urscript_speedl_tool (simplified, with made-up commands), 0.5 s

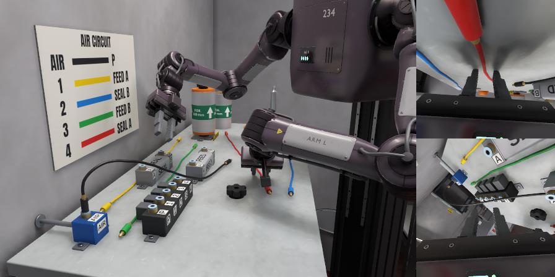R -119 208 839, 0 59 -81, 69 58 42, 27. L 153 340 904, 9 68 73, -99 -1 13, 27. Base. Camera 356, 0 26 97, 100 1 0

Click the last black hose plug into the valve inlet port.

right: speedl(in_tool([0.000, 0.000, 0.000, 0.00, 0.00, 0.00]), a=5)
right: rq_move(192)
left: speedl(in_tool([0.003, 0.022, -0.014, -0.02, 0.03, -0.03]), a=5)
left: rq_move(184)
set_base([0.000, 0.000, 0.000])
